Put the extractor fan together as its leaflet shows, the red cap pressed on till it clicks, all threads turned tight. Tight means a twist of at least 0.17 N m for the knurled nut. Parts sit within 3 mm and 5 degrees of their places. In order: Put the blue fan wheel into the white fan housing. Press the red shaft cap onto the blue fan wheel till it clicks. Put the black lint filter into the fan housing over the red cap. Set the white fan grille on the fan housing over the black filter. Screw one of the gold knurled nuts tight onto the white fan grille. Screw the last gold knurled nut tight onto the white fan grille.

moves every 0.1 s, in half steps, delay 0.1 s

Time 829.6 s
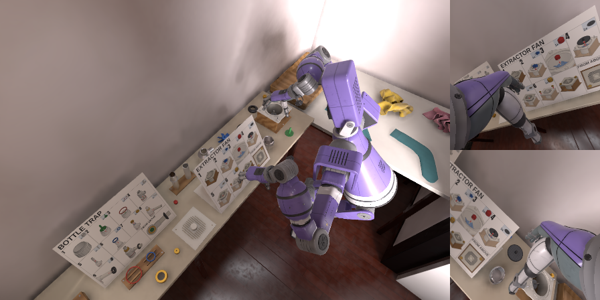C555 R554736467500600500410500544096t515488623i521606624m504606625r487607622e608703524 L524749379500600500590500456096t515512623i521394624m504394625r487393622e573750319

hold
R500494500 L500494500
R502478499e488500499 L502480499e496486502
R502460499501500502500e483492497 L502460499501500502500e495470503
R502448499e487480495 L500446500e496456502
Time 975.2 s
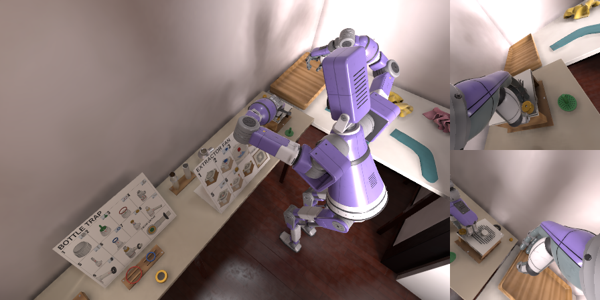C555 R612730539500600500414500551027t515526624i524568625m506567625r490540566e696720517 L567783500500600500458500409034t509478624i524429625m507430625r490459565e515713421

L500500500500496500500t506498501
L500500500500480500500t501493500
L501500499500460500500
L501500499500442500500
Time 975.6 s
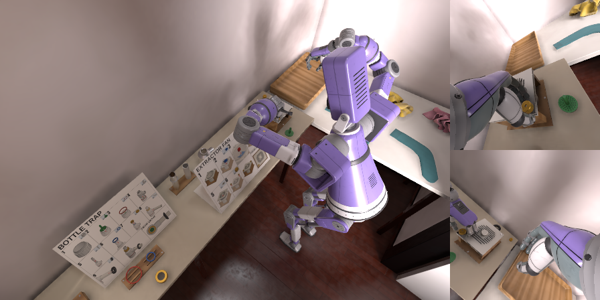C555 R612730539500600500414500551027t515526624i524568625m506567625r490540566e696720517 L567783500500600500467500406035t516479625i524429625m506429625r490460566e515713421

L500500500500434500500e512502522
L501500501500438500500t500499500
L501498501500452500500
L501500499500474500500
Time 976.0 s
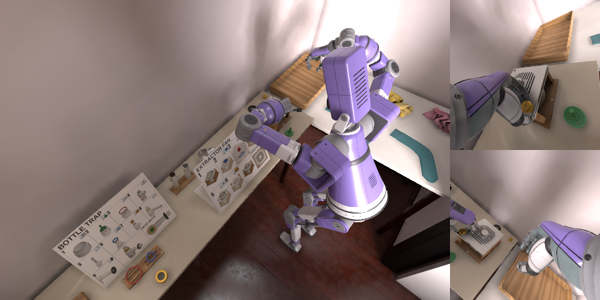C555 R612730539500600500414500551027t515526624i524568625m506567625r490540566e696720517 L568783500500600500509500400033t515478624i524429625m506429625r490460566e516714424

L500500500
L500500500500498500500
hold
Lt500498500i500502500m500503500
Lt500495500i500504500m500505500
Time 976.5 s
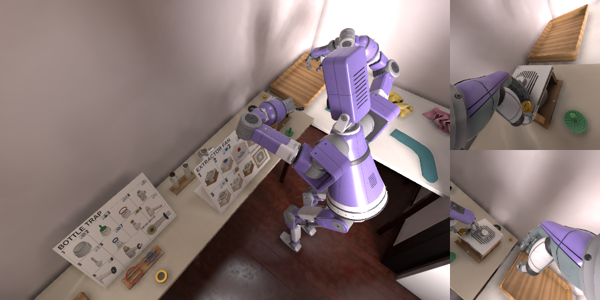C555 R612730539500600500414500551027t515526624i524568625m506567625r490540566e696720517 L567783500500600500517500401033t515477624i524429625m506430625r490460566e517714426

Lm500505500
Lt500496500i500504500m500505500
Lt500496500i500504500m500505500
Lt500496500m500505500
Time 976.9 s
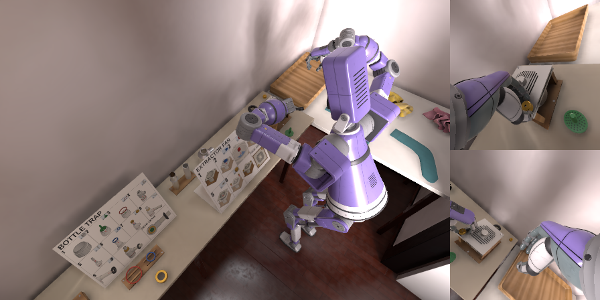C555 R612730539500600500414500551027t515526624i524568625m506567625r490540566e696720517 L567783500500600500517500401022t515472624i524435625m506436626r490460566e517714426

Lt500501500i500504501m500501500
Li500504500m500500499
Li499505500
Lt500499500i499502500m500502500
Lt501487497i499506498m500507498r500500499
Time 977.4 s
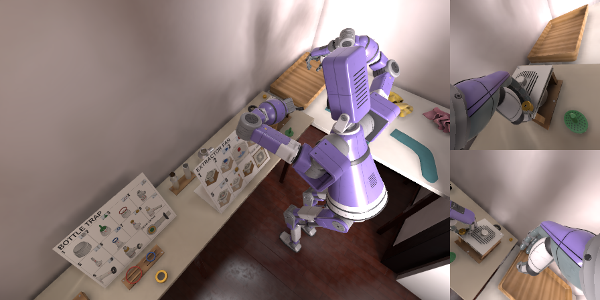C555 R612730539500600500414500551027t515526624i524568625m506567625r490540566e696720517 L567783500500600500517500401021t515473625i524438626m506436625r490460566e517714426

Lt502478493i498510496m499511495r500500497
L501502499500502500500t502478493i498511496m499511495
L500500500500516500500t501480493r500500497
L500500500500532500500r500500497
L500500500500544500500e489490479
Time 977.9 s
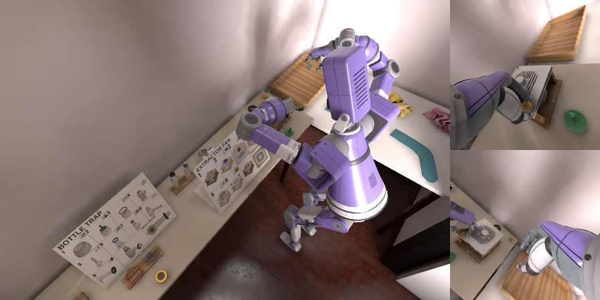C555 R612730539500600500414500551027t515526624i524568625m506567625r490540566e696720517 L568783500500600500513500401016t516470624i524439625m506438625r490460563e517714426

L500500500500548500500r500500497
L500500500500544500500
L500500500500536500500t497479493i498511496m500510496r500499497
L500500500500522500500t495477491i498513495m500511495
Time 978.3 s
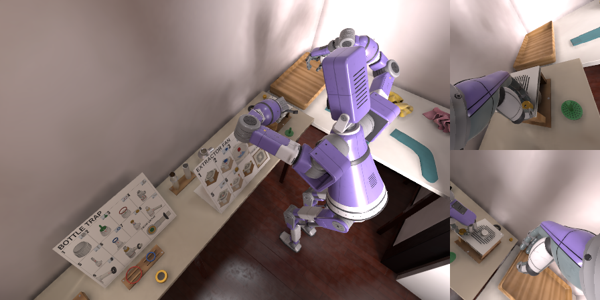C555 R612730539500600500414500551027t515526624i524568625m506567625r490540566e696720517 L567783500500600500478500402015t520469624i523439625m505439625r490460559e515712422

Lt494474490i498515495m500511495r500499498
Lt493473489i498515494m500512494r500499499
hold
L501500499500502500500t492474489r500499499
L501500499500516500500
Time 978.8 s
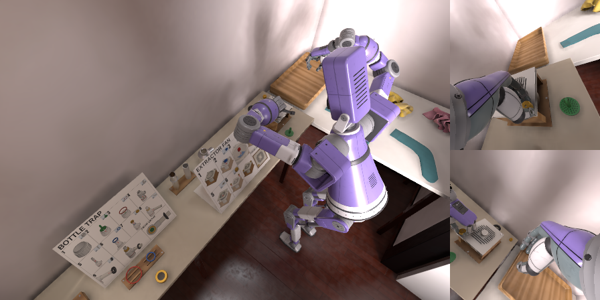C555 R612730539500600500414500551027t515526624i524568625m506567625r490540566e696720517 L567783500500600500472500404014t521469624i524440625m505440625r490458557e515712421

L501500499500528500500t491474490r500499499
L501500501500534500500
L503500500500532500500t489474489e500498500
L503500500500522497500
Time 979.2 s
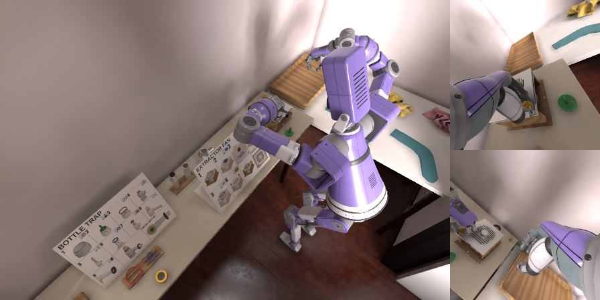C555 R612730539500600500414500551027t515526624i524568625m506567625r490540566e696720517 L567783500499600500459500409015t521469624i524439625m505440625r490457556e515712421

Lt490473489m501510495
hold
hold
Rt500497500i500504500m501504500 Lt497480493i498512496m500507496
